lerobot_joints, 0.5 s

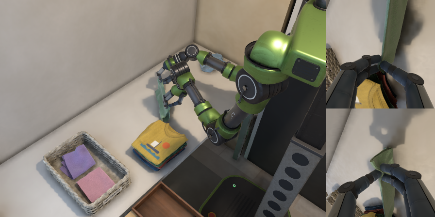R joints -7 20 78 51 -52 123, 687 -36 928, 28 33 -90, -59 -68 -44, 0, tips 0 -7 142, 12 7 144, -12 7 144. L joints -21 12 99 12 -112 74, 540 92 928, 35 34 -87, -55 -68 -49, 0, tips 0 8 142, 12 -7 144, -12 -8 145. Torso joints 687. Base. Camera -140 978 2050, 44 -54 -72, -77 -64 1
{"right_j1.pos": -7.1, "right_j2.pos": 19.5, "right_j3.pos": 78.5, "right_j4.pos": 50.9, "right_j5.pos": -52.2, "right_j6.pos": 123.0, "right_grip.pos": 0, "right_thumb_x.pos": 0.0, "right_thumb_y.pos": -6.6, "right_thumb_z.pos": 142.0, "right_index_x.pos": 11.5, "right_index_y.pos": 7.1, "right_index_z.pos": 144.0, "right_middle_x.pos": -11.5, "right_middle_y.pos": 7.2, "right_middle_z.pos": 144.2, "left_j1.pos": -20.5, "left_j2.pos": 12.1, "left_j3.pos": 98.8, "left_j4.pos": 12.0, "left_j5.pos": -111.6, "left_j6.pos": 74.0, "left_grip.pos": 0, "left_thumb_x.pos": 0.0, "left_thumb_y.pos": 7.8, "left_thumb_z.pos": 141.9, "left_index_x.pos": 11.5, "left_index_y.pos": -7.2, "left_index_z.pos": 144.2, "left_middle_x.pos": -11.5, "left_middle_y.pos": -8.4, "left_middle_z.pos": 144.8, "t1.pos": 687.0, "forward.pos": 0.0, "left.pos": 0.0, "turn_left.pos": 0.0}

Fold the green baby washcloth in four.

{"right_j1.pos": -3.7, "right_j2.pos": 14.6, "right_j3.pos": 79.5, "right_j4.pos": 58.0, "right_j5.pos": -51.4, "right_j6.pos": 114.6, "right_grip.pos": 0, "right_thumb_x.pos": 0.0, "right_thumb_y.pos": 16.0, "right_thumb_z.pos": 128.1, "right_index_x.pos": 11.5, "right_index_y.pos": -11.3, "right_index_z.pos": 134.5, "right_middle_x.pos": -11.5, "right_middle_y.pos": -10.8, "right_middle_z.pos": 135.2, "left_j1.pos": -26.0, "left_j2.pos": 10.2, "left_j3.pos": 96.1, "left_j4.pos": 9.5, "left_j5.pos": -107.6, "left_j6.pos": 77.8, "left_grip.pos": 0, "left_thumb_x.pos": 0.0, "left_thumb_y.pos": -15.4, "left_thumb_z.pos": 127.6, "left_index_x.pos": 11.5, "left_index_y.pos": 11.7, "left_index_z.pos": 134.3, "left_middle_x.pos": -11.5, "left_middle_y.pos": 11.5, "left_middle_z.pos": 134.7, "t1.pos": 687.0, "forward.pos": 0.0, "left.pos": -0.1, "turn_left.pos": 0.0}
